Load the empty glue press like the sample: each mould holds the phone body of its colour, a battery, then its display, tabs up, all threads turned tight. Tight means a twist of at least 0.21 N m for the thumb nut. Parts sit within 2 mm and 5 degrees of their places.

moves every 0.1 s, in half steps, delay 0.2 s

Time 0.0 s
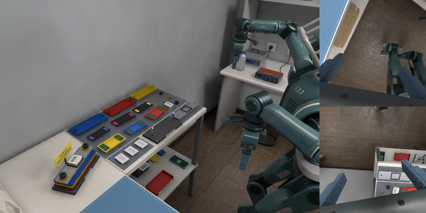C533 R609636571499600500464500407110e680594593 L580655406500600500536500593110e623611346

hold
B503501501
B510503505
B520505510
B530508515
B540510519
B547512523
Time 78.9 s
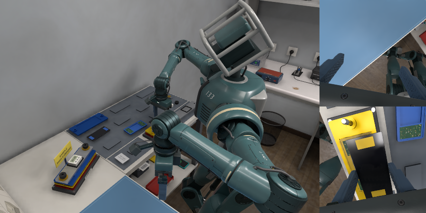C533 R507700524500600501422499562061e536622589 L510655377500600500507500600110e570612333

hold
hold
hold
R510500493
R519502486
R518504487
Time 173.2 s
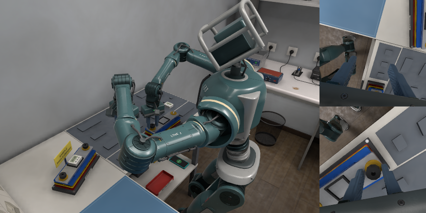C533 R496696503499600500419500442035e533618565 L473657440500600500420500560063e492615368

R500500500502384499500
R500500500502382499500
R500500500502384499500
R500500500502396499500
R500500500500420500483
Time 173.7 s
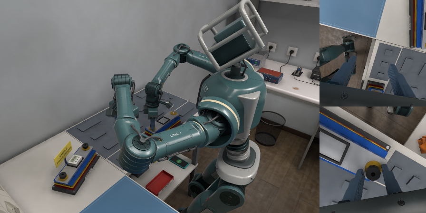C533 R496696503499600500517500402035e533619566 L473657440500600500420500560063e492616368

R500500500500486500500e500496500
R500500500500556500500
R500500500500596500500
R498500501498612501500
R498500501498616501491e499490496
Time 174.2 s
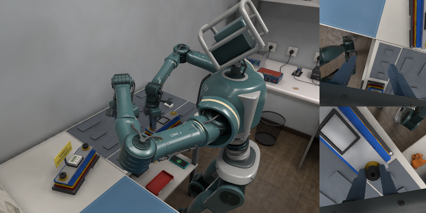C533 R497696503499600500531501405026e533620566 L473657440500600500420500560063e492615368

R498500501498618501500
R500500503500618500500
R500500503500618500500
R500500503501620502500e500486497
R501500504501618502500
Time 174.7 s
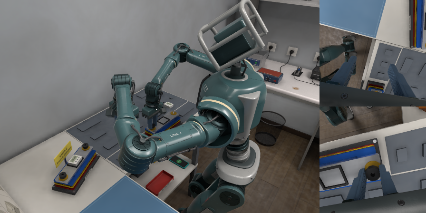C533 R496696503500600500429500430026e533618565 L473657440500600500420500560063e492615368

R500500503498616501500
R501500502500616500500
R501500502500618500500
R502500503501618502500e502486499
R502500503501618502500
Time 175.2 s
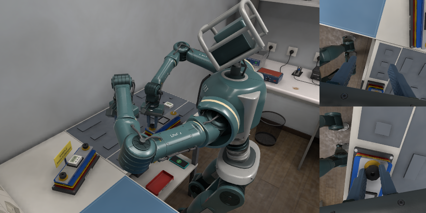C533 R496696503499600500406499533025e533617564 L473657440500600500420500560063e492615368

R502500503500618500500e500482493
R502500503500618500500
R501500502501616502500
R501500502501618502500
R501500502498616501500
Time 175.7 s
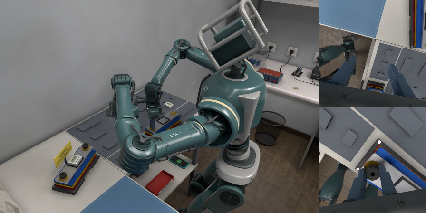C533 R496696503499600500489500599025e533613563 L473657440500600500420500560063e492615368

R501500502498616501500
R501500502501616502500e500478490
R501500502501618502500
R501500502498618501500
R501500502498606501500
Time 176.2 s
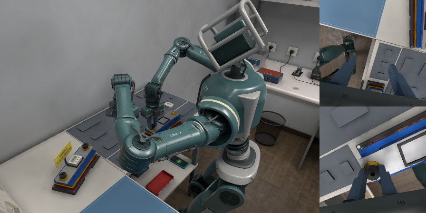C533 R496696503499600500584500554025e532610561 L473657440500600500420500560063e492615368

R501500502501586502500
R501498502501552502500
hold
R501498502501502502500
hold
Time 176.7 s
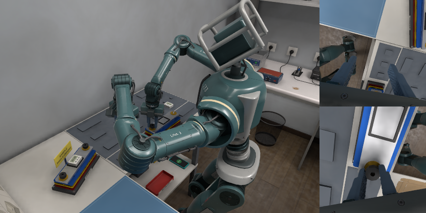C533 R496696503499600500598500481025e532606560 L473657440500600500420500560063e492615368

R501498502501494502510
R501498502501462502500
R501500502500426500500
R500500500500402500500
R500500500500390500500e500512507
R500500500503384500500
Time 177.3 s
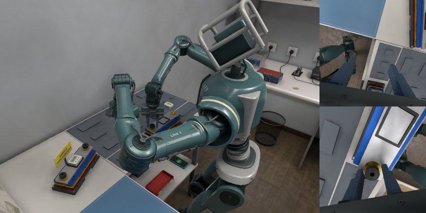C533 R497696503499600500600501509035e533608561 L473657440500600500420500560063e492615368

R500500500503382500500
R500500500500384500500
R500500500500382500500
R500502500502382499500
R500500500502382499500e500510503
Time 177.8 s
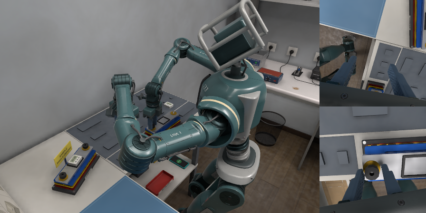C533 R497696503499600501548500588035e533612563 L473657440500600500420500560063e492615368

R500500500500382500500
R500500500500382500500
R500500500502382499500
R499500498502382499500e499502498
R499500498502382499500
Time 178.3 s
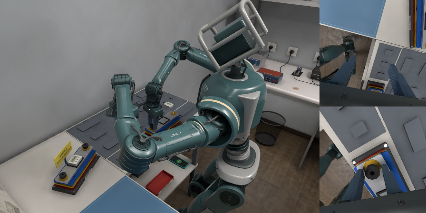C533 R497696503499600500433499574035e533615564 L473657440500600500420500560063e492615368

R500500500502382499500
R501500502499384498500
R500500500499384498500
R500500500502382499500
R500500500502382499500e499500498
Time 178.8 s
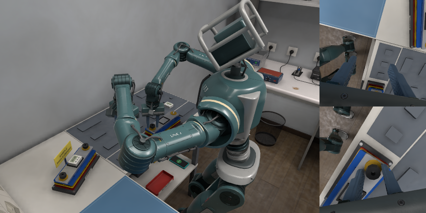C533 R496696503499600501402499483035e533617565 L473657440500600500420500560063e492616368

R500500500500382500500
R500500500500382500500
R500502500502384499500
R500500500502386499500
R500500500500394500500
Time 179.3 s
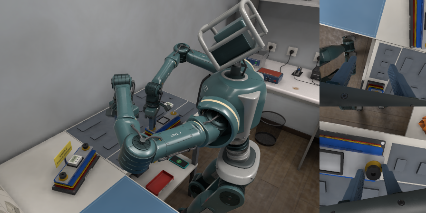C533 R497696503499600500484500401035e533619566 L473657440500600500420500560063e492615368

R500500500500418500483
R500500500500486500500e500496500
R500500500500554500500
R498500501500596500500
R498500501500612500500e498490494
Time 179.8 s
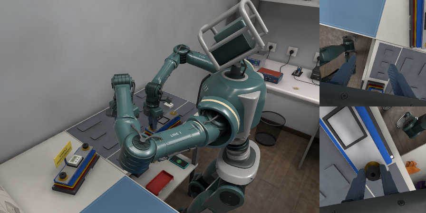C533 R497696503499600500554500416026e533621566 L473657440500600500420500560063e492615368

R498500501500618500492
R498500501498618501500
R500500503500618503500
R498500504501616502500
R498500504498616501500e500488497
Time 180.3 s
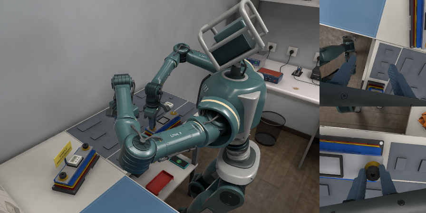C533 R497696503499600500456500410025e533619565 L473657440500600500420500560063e492615368

R499500506500618503500
R501500504501620502500
R501500504501618502500
R501500504501616502500
R502500506501618502500e502488499
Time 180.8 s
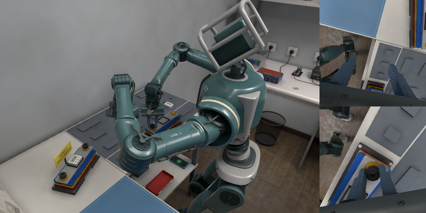C533 R496696502499600500401499489025e533617564 L473657439500600500420500560063e492615368

R502500506501618502500
R504500505501618502500
R504500505500616500500e500482493
R504500505500616500500
R504500502500618500500
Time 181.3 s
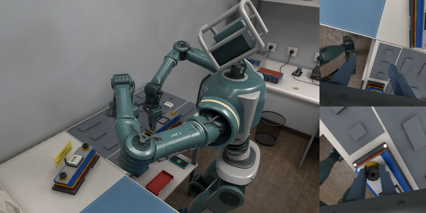C533 R496696503499600500458500591025e533615564 L473657440500600500420500560063e492615368

R504500502500616500500
R504500502500618500500
R504500502498618501500
R503500500498618501500e501480492
R503500500498616501500
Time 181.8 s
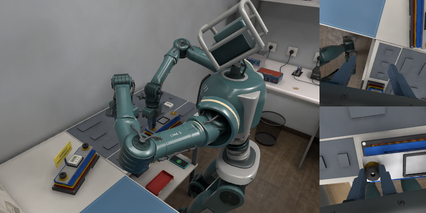C533 R496696503499600500562500578025e532611562 L473657440500600500420500560063e491615368

R503500500498604501500
R502500499500580500510
R502500499500514500500
R500500500500444500500
R500500500500404500500
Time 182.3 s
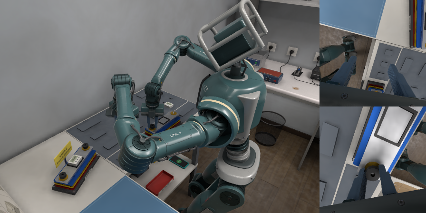C533 R496697503500600500599500490028e532607560 L473657440500600500420500560063e492615368

R500500500500388500500
R500500500500384500500
R500500500500382500500e500512507
R500500500500382500500
R500500500500382500500
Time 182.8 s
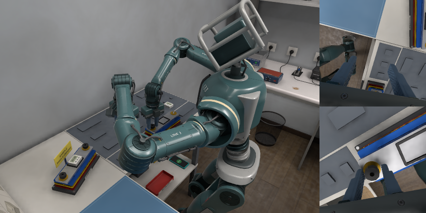C533 R496697503499600500581500559035e533611562 L473657440500600500420500560063e492615368

R500500500502382499500
R498500501502382499500
R500500500500384500500e500504500
R500500500500384500500
R500500500500384500500
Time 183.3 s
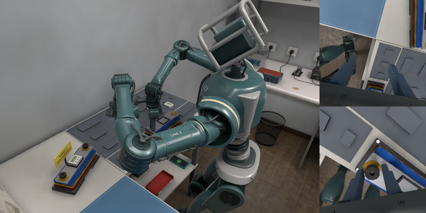C533 R496697503499600500471499596035e533615564 L473657440500600500420500560063e492615368

R500500500500382500500
R500500500502380499500
R500500500502380499500
R500500500500382500500e500502500
R500500500500384500500
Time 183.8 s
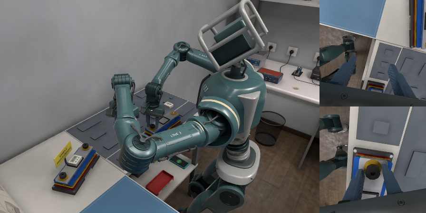C533 R496696503499600500401499516035e533617565 L473657440500600500420500560063e492615368

R500500500502384499500
R500500500502382499500
R500500500502380499500
R500500500502382499500
R500500500500384500500
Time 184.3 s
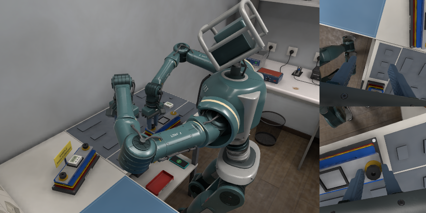C533 R496696503499600500442500419035e533619565 L473657440500600500420500560063e492615368

R500500500499384498500e501500502
R500500500502396499500
R500500500502412499500
R500500500500448500500
R500500500500482500500
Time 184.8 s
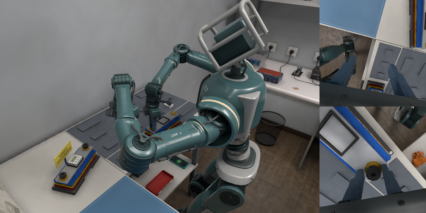C533 R496696503499600500537500407035e533620566 L473657440500600500420500560063e491616368

hold
hold
R500500500500538500483
R500500500500578500500
R500500500498600501500
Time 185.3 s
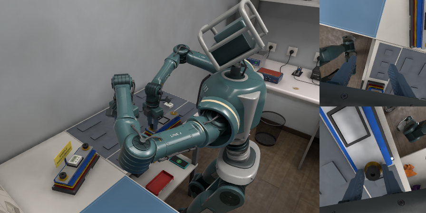C533 R496696503499600500564501424035e533620566 L473657440500600500420500560063e491616368

R498500501498610501500e501494502
R498500501500616500500
R500500503500618500500
R500500503500620503500e500490497
R500500503500618503500
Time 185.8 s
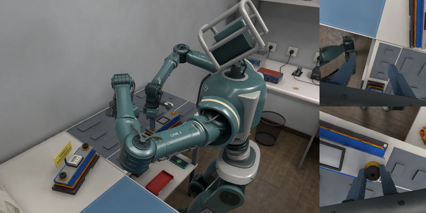C533 R497696503499600500478500402027e533620565 L473657440500600500420500560063e492615368

R500500503500616500500
R500500503500618500500e499488496
R501500504500620500500
R501500504501618502500
R501500504501616502500
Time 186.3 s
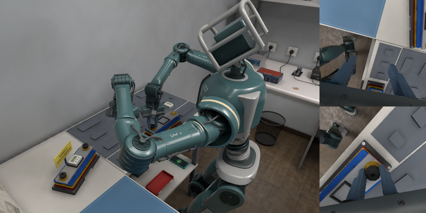C533 R496697503499600500402499478027e533618565 L473657440500600500420500560063e492615368

R501500504501616502500
R502500503500618500500e500488497
R502500503500618500500
R502500503500618500500
R502500503500618500500
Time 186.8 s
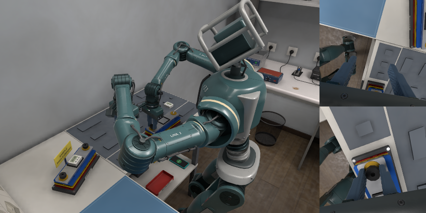C533 R496697503499600500438500578027e533616564 L473657440500600500420500560063e492615368

R504500502500618500500e501482494
R504500502500618500500
R504500502500618500500
R504500502500616500500
R503500500498618501500
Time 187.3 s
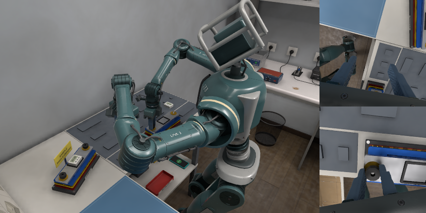C533 R496697503499600500544500590026e532612562 L473657440500600500420500560063e492615368

R503500500498616501500e501480492
R503500500498606501500
R503500500500584500510
R501500502500514500508
R500500500500444500500
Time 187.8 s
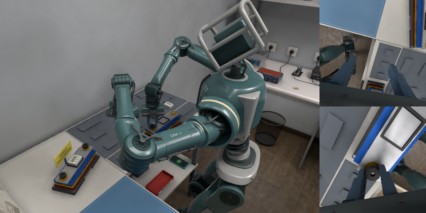C533 R496697503499600500600501504026e533608561 L473657440500600500420500560063e492615368

R500500500500404500500
R500500500500388500500
R500500500502384499500
R500500500503382500500
R500500500500382500500e501508504
